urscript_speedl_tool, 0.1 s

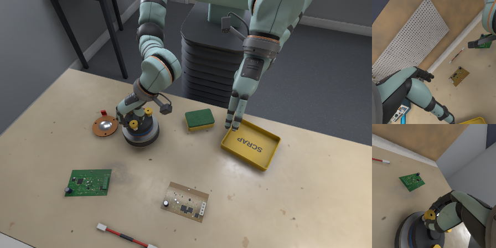R -144 489 340, 0 100 0, -99 0 -16, 17, tips 12 24 104, 18 55 105, 4 54 104. L 113 342 282, 0 100 0, 32 0 95, 81, tips 13 10 103, 18 -89 104, 3 -90 105. Base. Camera 1353, 1 82 57, 100 -2 0

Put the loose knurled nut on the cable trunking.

speedl(in_tool([0.001, -0.004, -0.002, 0.00, -0.01, -1.02]), a=5) # right
rq_move(247) # right
set_thumb([0.000, 0.000, 0.000]) # right
set_index([-0.004, -0.013, -0.001]) # right
set_middle([0.000, 0.000, 0.000]) # right
speedl(in_tool([-0.003, 0.001, 0.000, 0.00, 0.00, 0.00]), a=5) # left
rq_move(0) # left
set_thumb([0.000, 0.000, 0.000]) # left
set_index([0.000, 0.000, 0.000]) # left
set_middle([0.000, 0.000, 0.000]) # left
set_base([0.000, 0.000, 0.00])
